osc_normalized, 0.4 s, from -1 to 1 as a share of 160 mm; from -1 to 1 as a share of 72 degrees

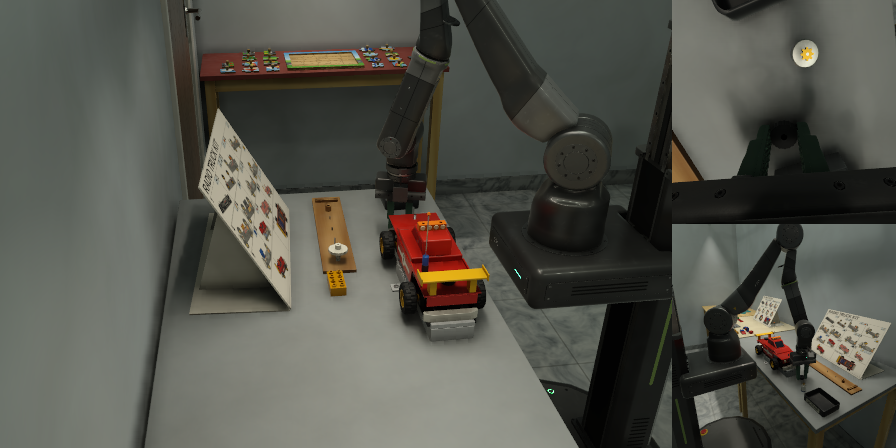R 346 -228 22, 0 0 -100, -97 25 0, 26. Base. Camera 673 1165 776, -11 -88 -47, -99 13 0

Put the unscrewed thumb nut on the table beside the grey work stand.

[0.003, -0.001, -0.036, 0.001, 0.001, -0.010, 0.20, 0.000, 0.000, 0.000]
